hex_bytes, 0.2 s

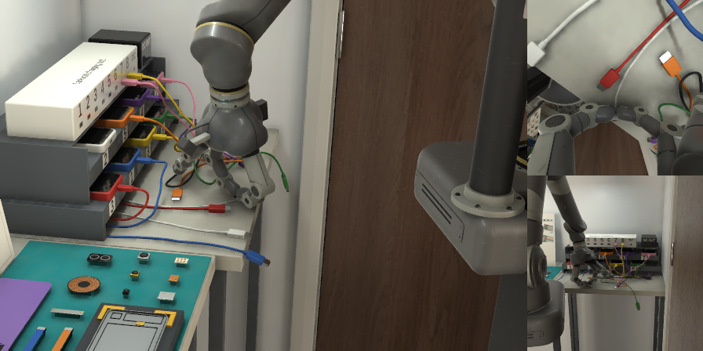R -16 557 1221, 10 98 18, -64 -7 76, 2, tips 0 -13 156, 30 125 157, 0 12 159, -30 122 159. Base. Camera 1415, 2 39 92, 100 -4 0

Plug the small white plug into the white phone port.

800800800800800800EC48007C082180080080080082D813800800800800800800
